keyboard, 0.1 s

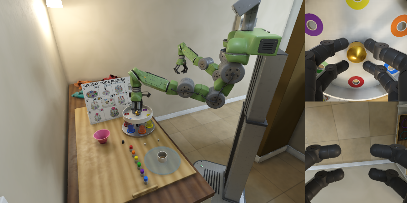R 274 526 1618, 0 100 0, -95 0 -32, 34, tips 19 -25 130, 18 25 130, -18 24 130, -18 -25 130. L -107 574 965, 0 100 -1, -12 -1 -99, 20, tips 18 18 146, 18 -18 146, -18 -18 147, -18 18 147. Base. Camera 719, -1 46 89, 100 1 0

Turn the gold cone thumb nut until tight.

L> q11
